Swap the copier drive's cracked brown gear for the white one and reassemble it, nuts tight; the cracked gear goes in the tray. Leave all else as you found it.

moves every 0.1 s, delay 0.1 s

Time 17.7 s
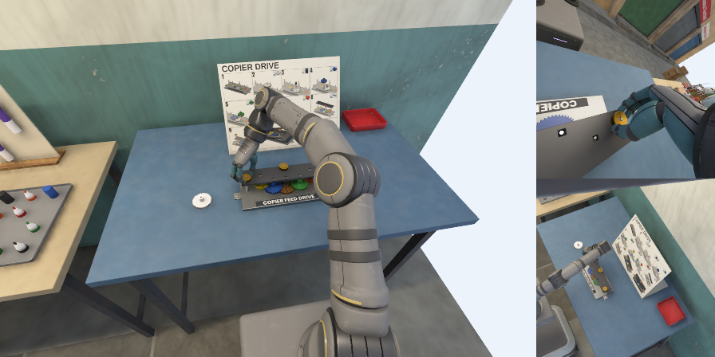C547 R484627371500600500428500430021t512522604i520556605m505555605e533577320 E491547

R501499500500536500500t500499500i500503500m500502500
R501499499500552500500t501498500i500503500m500503500
R501499499500564500500t501496500i500503500m500504500
R501499499500571500500t501497499m500503500
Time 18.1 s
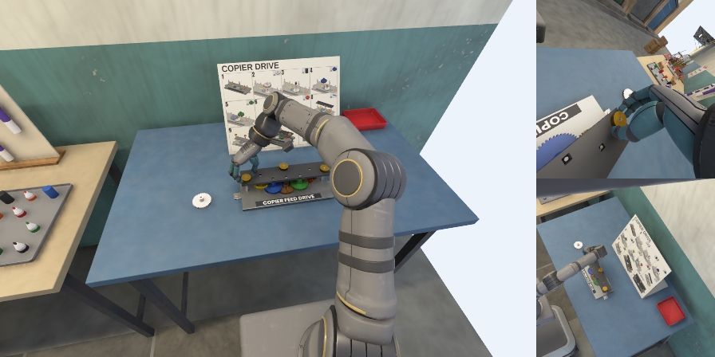C547 R483627370500600500406500467027t512519605i520559605m505559605e537569313 E491547

R500499500500573500500t500498500m500502500
R499499501500573500500i500501500
R499499502500569500500
R499499502501562500500
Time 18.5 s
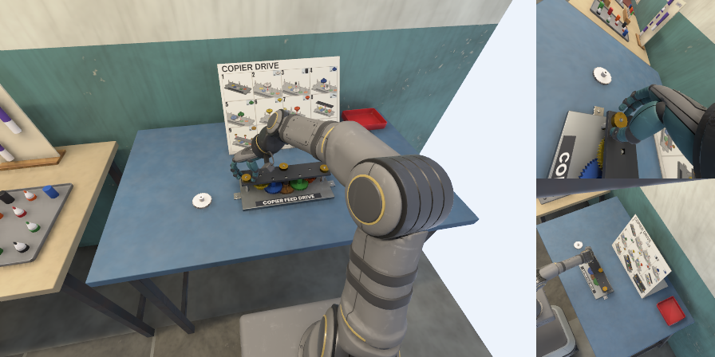C547 R483627371501600499412501547032t512517604i520561605m505561605e536555295 E491547

R500498502501556500500e478491470
R500498501501552501500
R499498501501550501500
R500499501501549500500e483500493
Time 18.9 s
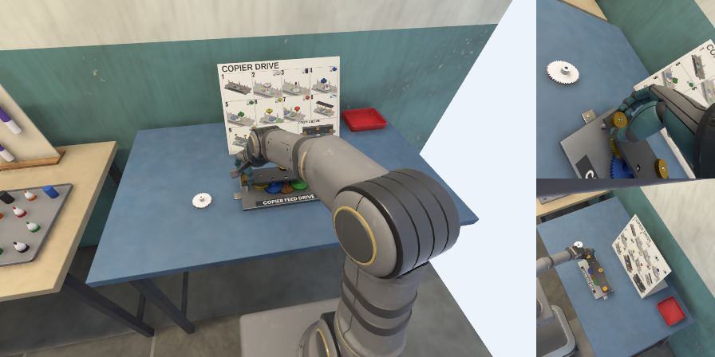C547 R483627371500600499458501591032t512517605i520561605m505561605e529552283 E491547

R501500501501554499500
R501500500501561499500
R501500500501569499500
R500500501501573499500
